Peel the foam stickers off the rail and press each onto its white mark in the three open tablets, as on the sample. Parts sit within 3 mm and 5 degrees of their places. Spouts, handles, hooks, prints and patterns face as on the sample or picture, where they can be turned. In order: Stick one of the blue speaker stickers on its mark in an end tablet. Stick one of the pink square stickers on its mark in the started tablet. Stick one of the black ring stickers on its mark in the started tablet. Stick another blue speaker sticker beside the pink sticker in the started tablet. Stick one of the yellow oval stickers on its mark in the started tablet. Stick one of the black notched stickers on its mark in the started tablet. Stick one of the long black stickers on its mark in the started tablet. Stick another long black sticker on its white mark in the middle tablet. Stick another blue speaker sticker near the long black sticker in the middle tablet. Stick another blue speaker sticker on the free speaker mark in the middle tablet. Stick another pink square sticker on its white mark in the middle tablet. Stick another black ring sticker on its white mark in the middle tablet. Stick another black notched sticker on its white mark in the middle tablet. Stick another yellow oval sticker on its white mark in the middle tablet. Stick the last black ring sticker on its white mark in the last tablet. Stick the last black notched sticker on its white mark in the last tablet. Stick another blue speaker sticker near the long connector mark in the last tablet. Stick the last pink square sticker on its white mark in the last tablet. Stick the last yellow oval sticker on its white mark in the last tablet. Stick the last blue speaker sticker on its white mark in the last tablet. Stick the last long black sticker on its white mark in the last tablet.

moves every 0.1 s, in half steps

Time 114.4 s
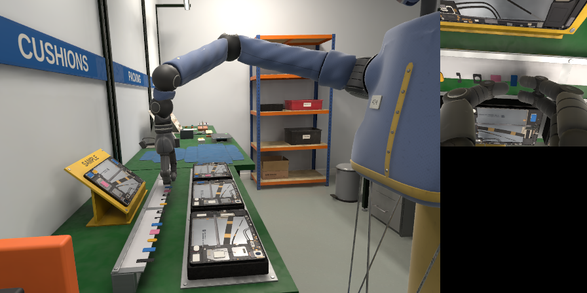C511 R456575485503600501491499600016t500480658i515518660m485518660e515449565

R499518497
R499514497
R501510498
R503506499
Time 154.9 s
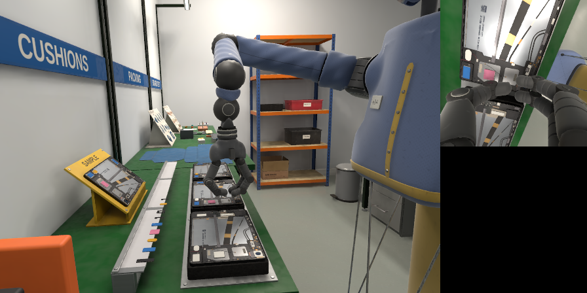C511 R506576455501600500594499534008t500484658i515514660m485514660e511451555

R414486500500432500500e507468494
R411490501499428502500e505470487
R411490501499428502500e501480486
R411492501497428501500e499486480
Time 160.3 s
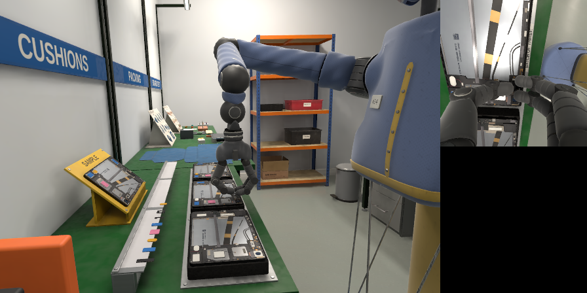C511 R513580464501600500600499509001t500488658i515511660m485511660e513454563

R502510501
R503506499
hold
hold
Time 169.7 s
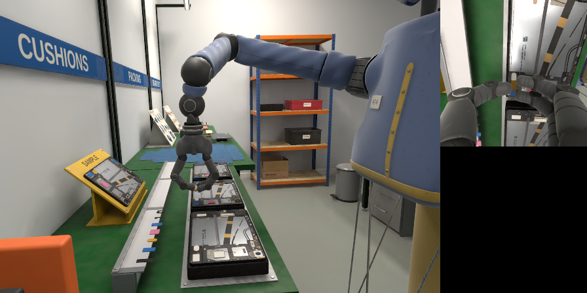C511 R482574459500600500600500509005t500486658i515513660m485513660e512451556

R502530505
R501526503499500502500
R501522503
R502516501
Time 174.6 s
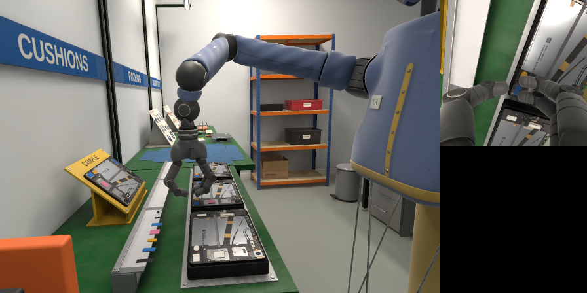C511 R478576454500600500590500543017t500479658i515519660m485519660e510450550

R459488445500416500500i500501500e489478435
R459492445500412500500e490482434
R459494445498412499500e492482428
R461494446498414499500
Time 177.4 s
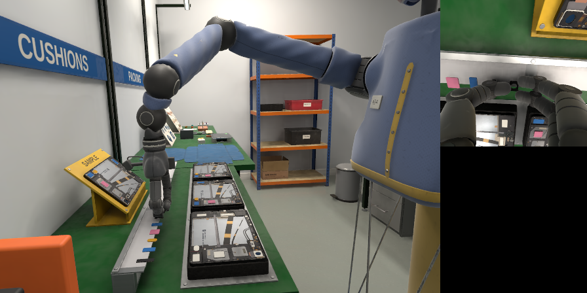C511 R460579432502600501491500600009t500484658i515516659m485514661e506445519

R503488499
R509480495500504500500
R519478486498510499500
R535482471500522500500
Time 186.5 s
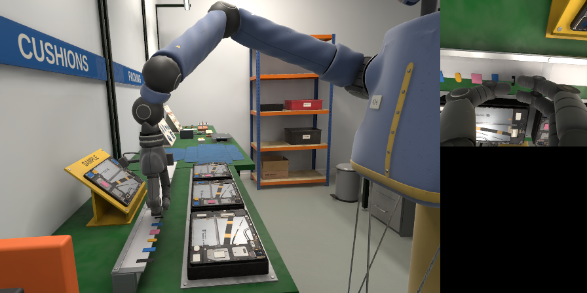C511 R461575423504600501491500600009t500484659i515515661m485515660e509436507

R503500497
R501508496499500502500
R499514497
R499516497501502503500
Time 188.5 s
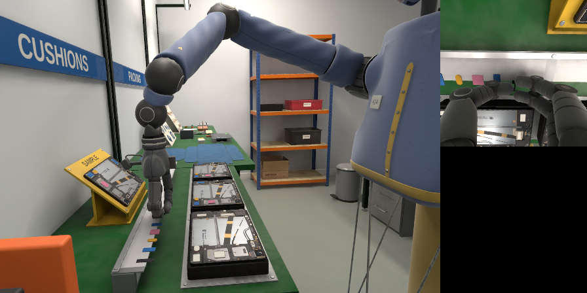C511 R463576422502600500499500600001t500488658i515511660m485511660e509438507

R560482463500544500500
R579486454500558500500e489528506
R590490447499568502500e486536503
R594492447499572502500
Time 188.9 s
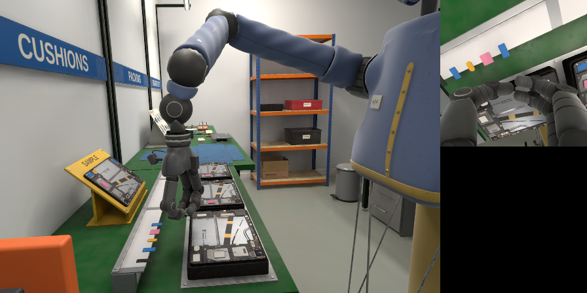C511 R481573411501600499544501590001t500488658i515511660m485511660e507441509

R597492446500574500500
R598496444501574498500
R593496444503572499500
R592498446502570501500e496522455
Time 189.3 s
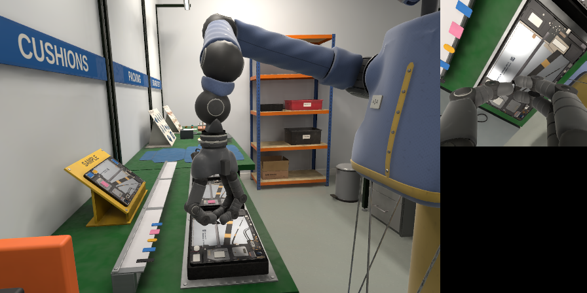C511 R502573400499600500585501553001t500488658i515511660m485511660e505447502

R589496449500568500500e499520454
R584498451501564498500e498522456
R564498463501548498500e503506460
R542498476501530498500e505496470
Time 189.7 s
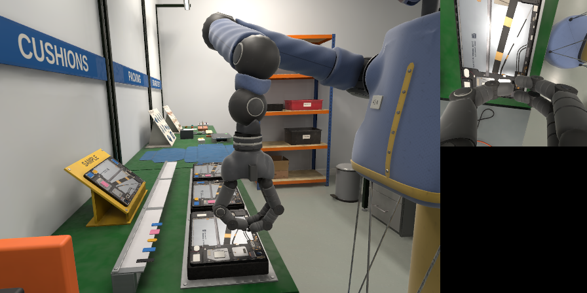C511 R517572391499600500599501514001t500488658i515511660m485511660e506450492

R520498488500516500500
R508500497500506500500
hold
hold
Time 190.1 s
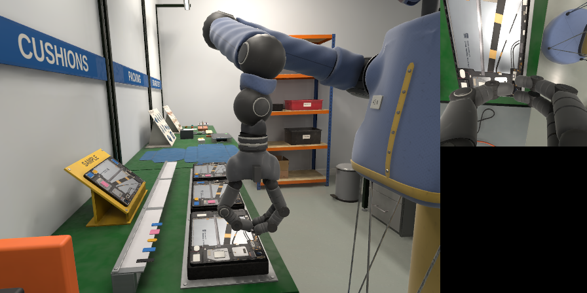C511 R519572390499600500600501509001t500488658i515511660m485511660e506449490

R501510503
R500522504
R502528507501498498500
R502528507
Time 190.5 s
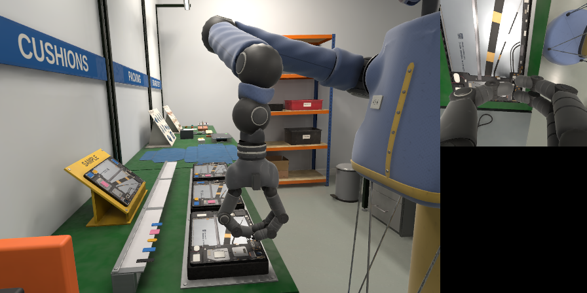C511 R519578391500600500600500510001t500488658i515511660m485511660e505452491

R500524504
R502516501
R503510499
R503506499
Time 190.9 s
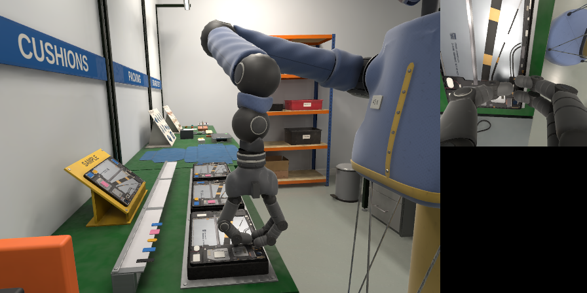C511 R519581392500600500600500510001t500488658i515511660m485511660e504455491

R503502499
hold
hold
Rt500501500
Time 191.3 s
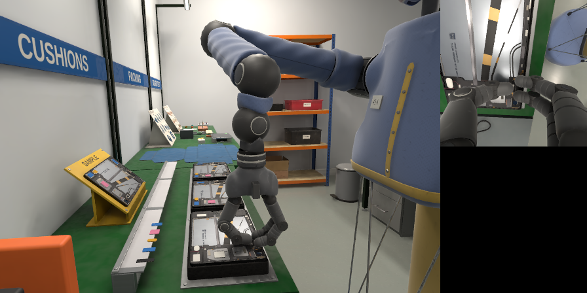C511 R519581392500600500600500510001t500488658i515511660m485511660e504456491

Rt500501500
Rt500498500i500502500m500502500
Rt500497500i500503500m500503500
hold
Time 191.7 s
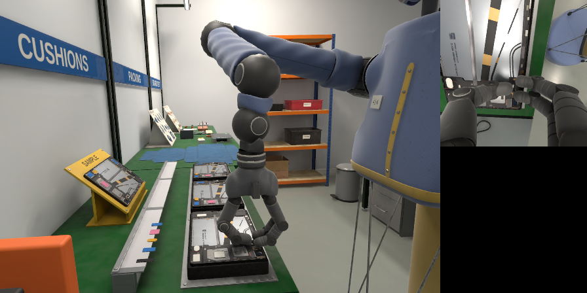C511 R519582392500600500600500510004t500486658i515513659m485512659e504456491

hold
Rt500498500m500503500
Rm500503501
Rt500498501
R501498498
R501496498
R503490499m500501501
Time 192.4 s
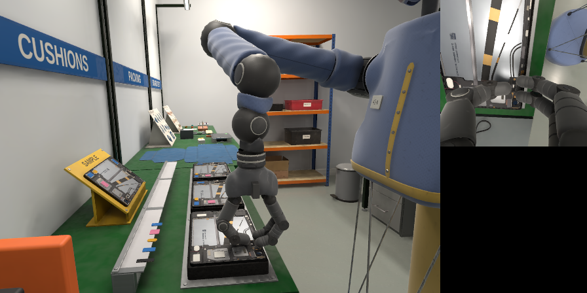C511 R519581392500600500600500510008t500484658i515514659m485515660e504455491

R503490499
hold
Ri500501501
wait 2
Rt500505500i500495500m500495500
hold
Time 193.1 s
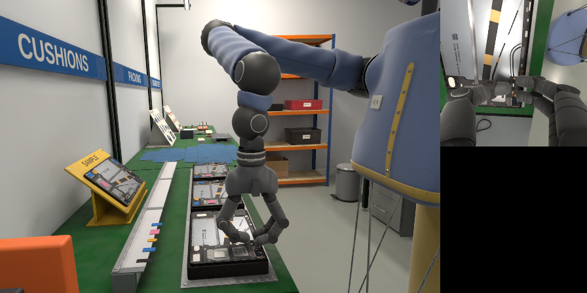C511 R519580392500600500600500510007t500485659i515514660m485514660e504455491

Rt500505500i500495500m500494500
Rt500504500i500495500m500494500
Rt500501500i500499500m500499500
Rt500501499i500498499m500498499
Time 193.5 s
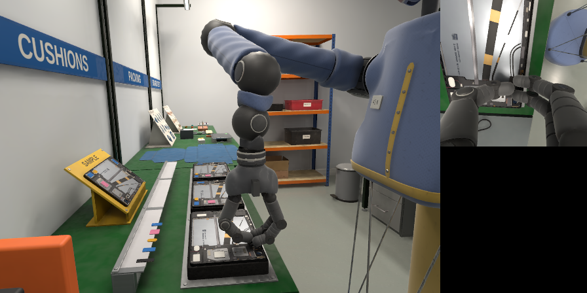C511 R519580392500600500600500510000t500490658i515508660m485508660e504455491

Rt500501499i500498499m500498499
R503500499m500498499
R503504499
R501508498
R501514498
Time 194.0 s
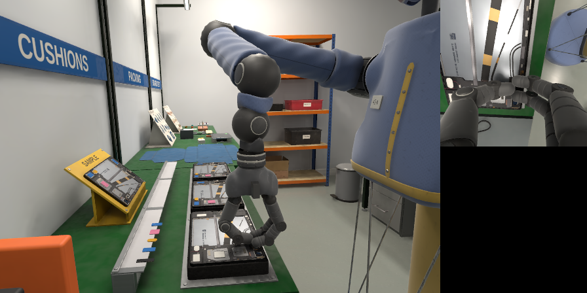C511 R519581392500600500600500510000t500491657i515506659m485506659e504456491

R503518499
R503522499
hold
R501520498
hold
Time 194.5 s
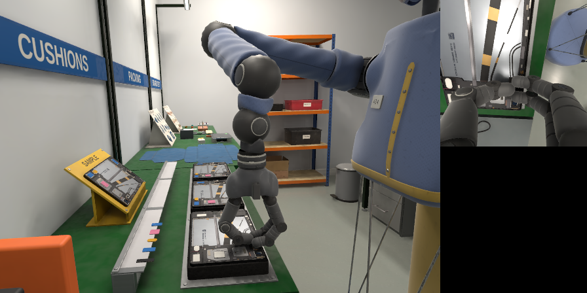C511 R519582392500600500600500510000t500491656i515506657m485506657e504456491

hold
R501502498t500499502i500501502m500501502
R498484499t500495502i500506502m500506502e503486503
R488474504500490500500t500491502i500511502m500510502
R474470511500476500500t500491501i500511501m500511501
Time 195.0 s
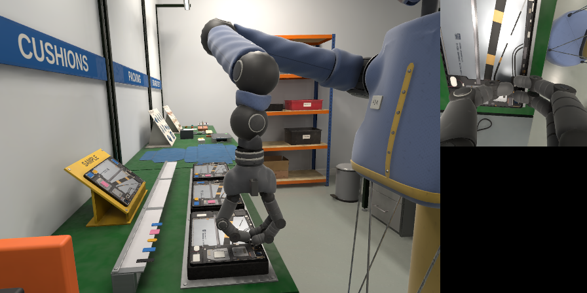C511 R517579392500600500599500513003t500486658i515511659m485511659e505453492

R446476522498454499500
R422482529498436499500e506466533
R411486534498430499500m500501500e513452522
R410490531498428499500e512456518
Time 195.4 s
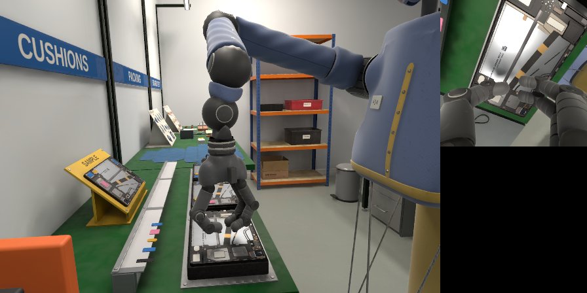C511 R502576399502600500584499554015t500481658i515518660m485518660e507445498

R410490531499428502500
R409494533499426502500
R409496535498424499500
R407496534498424499500
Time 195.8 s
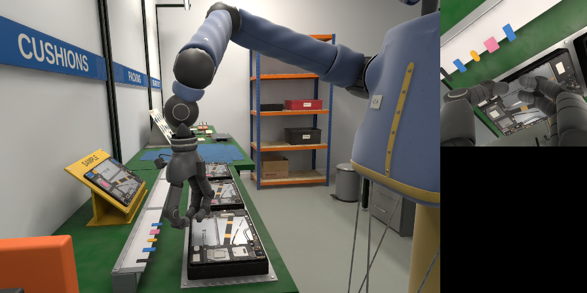C511 R481575406503600500541499591016t500480658i515518660m485518660e509439500

R407496534499426502500e509482482
R420498528499434502500e509484478
R446498517499454502500e501500486
R473500509499474502500e495514496
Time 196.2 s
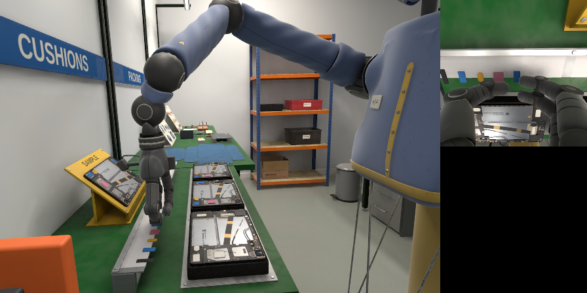C511 R463574412504600500495500600016t500480658i515518660m485518660e510435497

R491500505e494516500
hold
hold
hold
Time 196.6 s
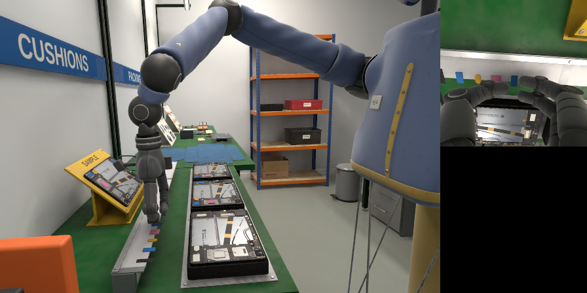C511 R462575413503600500491500600016t500480658i515518660m485518660e510436498

R501508498502500501500
R501516498
R501518498
R501514498
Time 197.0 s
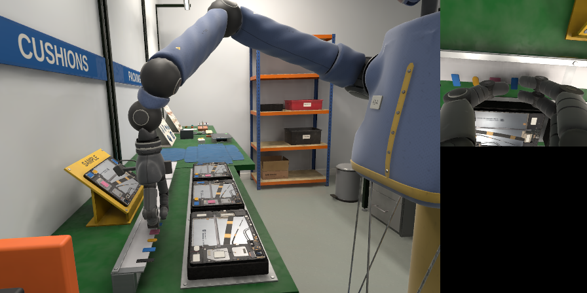C511 R462578413503600501491499600016t500480658i515518660m485518660e509438497

R503510499
R503506499
hold
hold
Rt500505500i500496500m500495500
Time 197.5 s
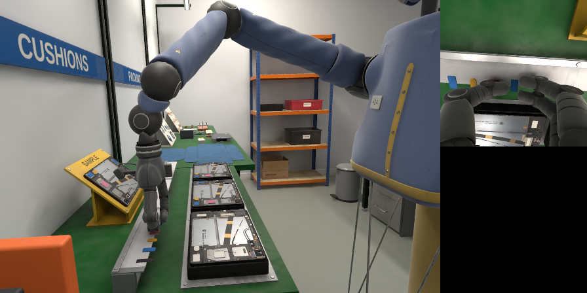C511 R462579413503600501491499600016t500480658i515518660m485518660e509439497

hold
Ri500496500m500495500
Rt500503501i500501501m500499500
Rt500503501
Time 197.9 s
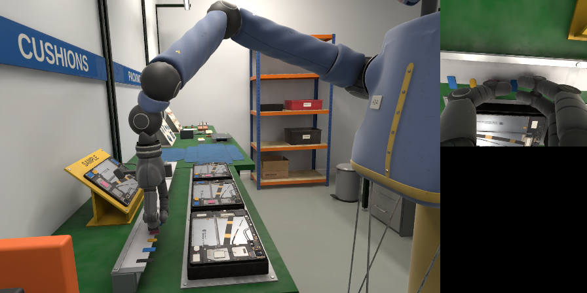C511 R462579413503600501491499600007t500485658i515515660m485515661e509439497

Rt500499500i500499500m500498499
Rt500499499m500497498
Ri500497499m500496498
R503496497i500498500
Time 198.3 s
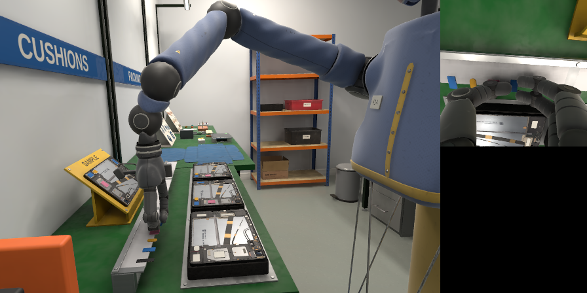C511 R462580413503600501491499600007t500485658i515515659m485514660e509439497

R503488497t500501499m500497499
R510478502
R523470511m500498500
R548470525499500502500
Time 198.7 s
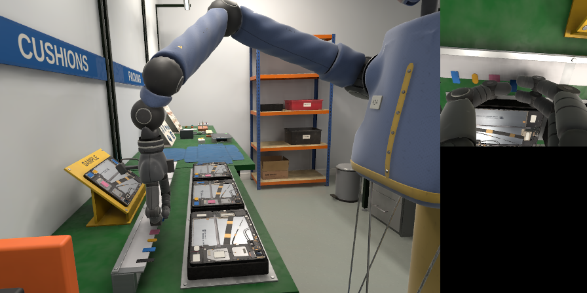C511 R464576414503600501491499600007t500484658i515514660m485514660e510436499

R576478541
R595484553501502503500
R599488554501502503500
R586494545e510480551
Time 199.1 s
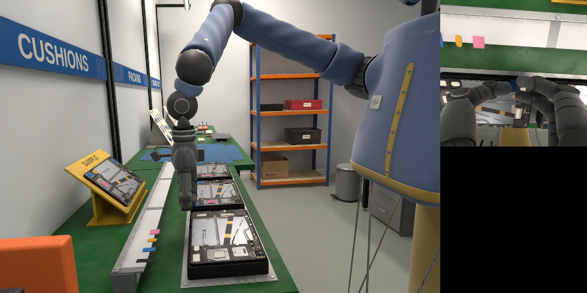C511 R483572425500600501491499600007t500484658i515514660m485514661e512429514

R558496527500500500500
R532498513
hold
hold
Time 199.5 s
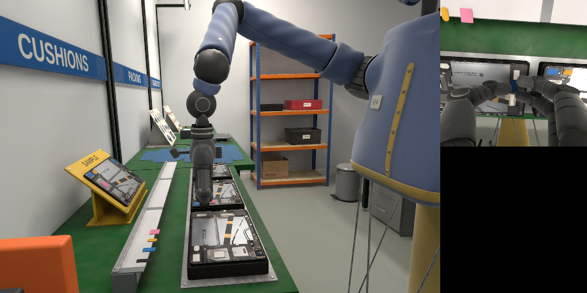C511 R491572430499600500491500600007t500484658i515514660m485514661e514427519

R503498499
hold
hold
R498510499
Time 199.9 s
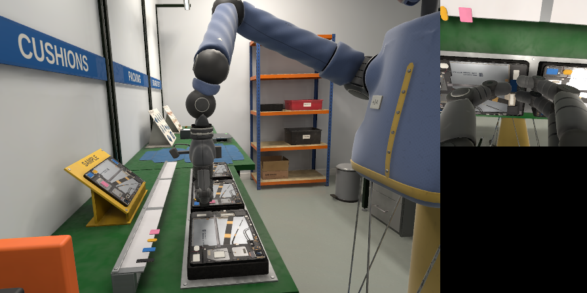C511 R491572430500600500491500600007t500484658i515514660m485514661e514427519

R495524502500498500500
R494530504
R492528503
R495522502
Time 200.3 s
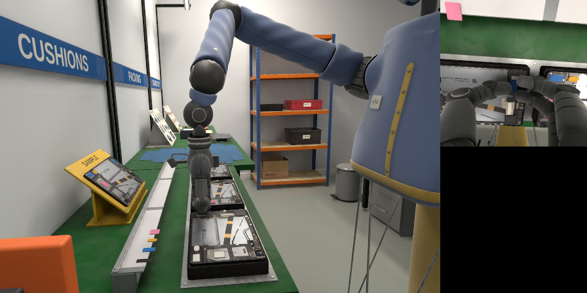C511 R489579431500600500490500600007t500484658i515514660m485514661e511431519

R497516501
R500510500
R503506499
R503502499
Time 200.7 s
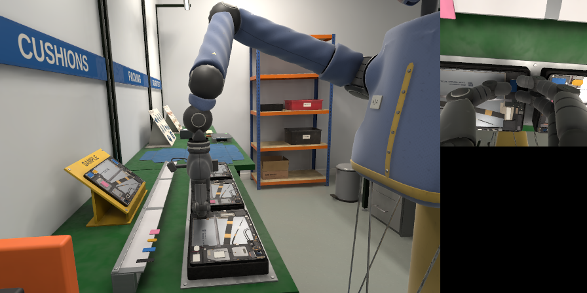C511 R489581431500600500490500600007t500484658i515514660m485514661e510433519

hold
hold
Rt500501500m500499500
Rt500501500m500499500
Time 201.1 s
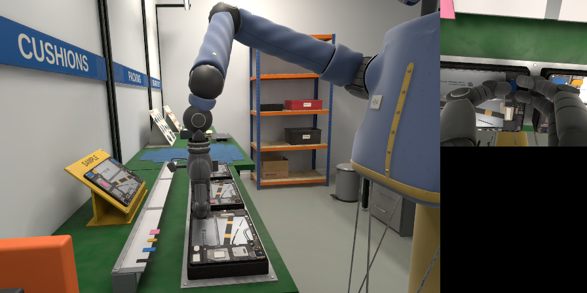C511 R488581431500600500490500600007t500484658i515514660m485514660e510433518

Rt500498500i500502500m500502500
Rt500497500i500503500m500503500
Rt500496500i500504500m500504500
Rt500498500
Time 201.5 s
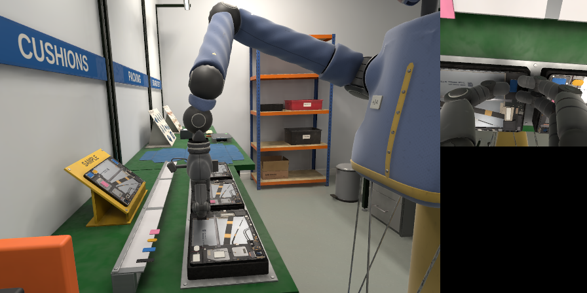C511 R489582431500600500490500600013t500481658i515517660m485516660e510433518

Rt500498500m500503501
Rt500499500m500503501
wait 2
R503494499m500502501
R503490499
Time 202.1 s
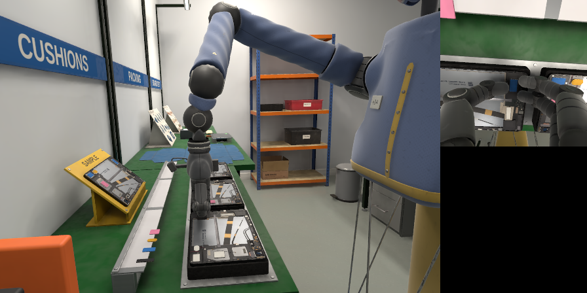C511 R489581431500600500490500600016t500480658i515518660m485519660e510433519

R501490498
R501492498
hold
R503498499m500500499
hold
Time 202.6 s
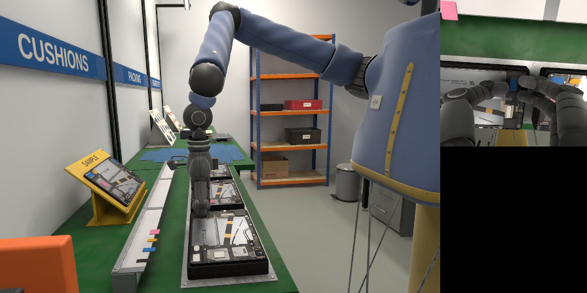C511 R489580431500600500490500600016t500480658i515518660m485519660e511433519

hold
Rt500504500i500496500m500496500
Rt500505500
Ri500495500m500495500
Rt500503500i500495500m500495500
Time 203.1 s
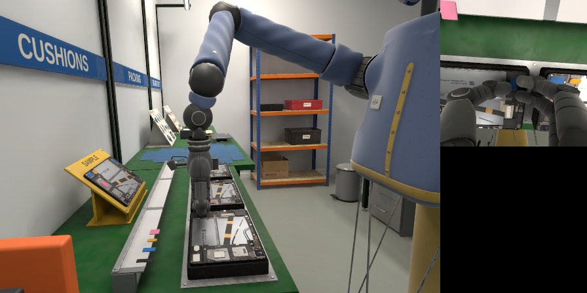C511 R489580431500600500490500600007t500484658i515513660m485514660e511433519

Rt500503500i500495500m500495500
Rt500503500i500495500m500495500
Rt500504500i500496500m500495500
Rt500504500i500497500m500496500
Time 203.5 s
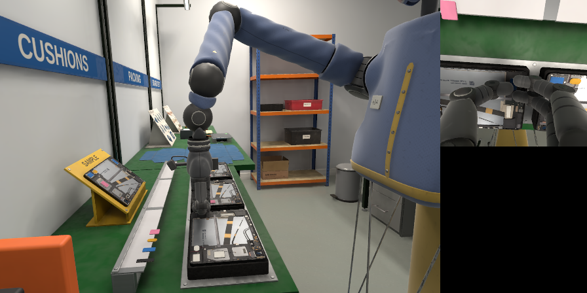C511 R489580431500600500490500600000t500488658i515508660m485508660e511433519

Rt500504500
Rt500500499
Rt500500499i500498499m500498499
R503500499
R503502499t500501500
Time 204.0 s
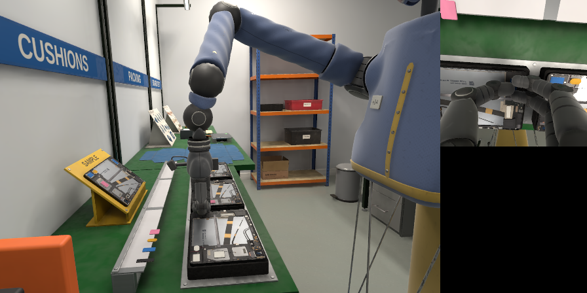C511 R489581431500600500490500600000t500490657i515506659m485506659e511433519

R501506498i500499500
R501510498
R503514499
R503520499
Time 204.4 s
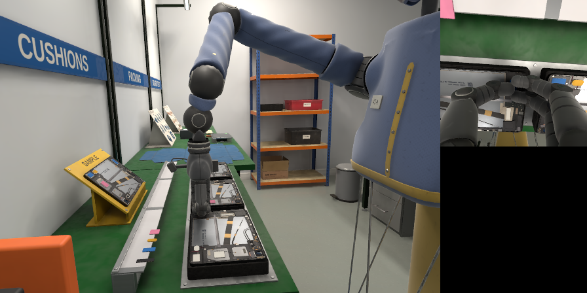C511 R488582431500600500491500600000t500490657i515505659m485506658e510434519

R503520499
R503520499
hold
hold
R503502499t500499502i500501502m500501502e501498496
